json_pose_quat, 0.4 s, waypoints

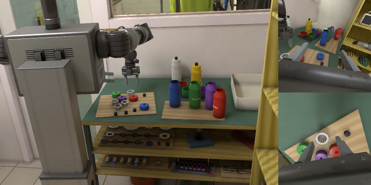R 635 -241 87, 2 0 -100, -22 -98 -1, 64. L 399 -156 233, 18 -97 -17, -98 -18 0, 96. Base. Camera -1134 -446 830, 91 8 -41, 6 -100 -7
{"right": {"position": [0.635, -0.241, 0.087], "rotation": [0.002, -0.994, 0.111, -0.008], "gripper": 0.064}, "left": {"position": [0.399, -0.156, 0.233], "rotation": [0.411, 0.589, -0.490, 0.494], "gripper": 0.096}, "base": [0.000, 0.000, 0.000]}

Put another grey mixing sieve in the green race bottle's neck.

{"right": {"position": [0.634, -0.226, 0.079], "rotation": [0.004, -0.994, 0.105, 0.002]}, "left": {"position": [0.399, -0.157, 0.233]}}
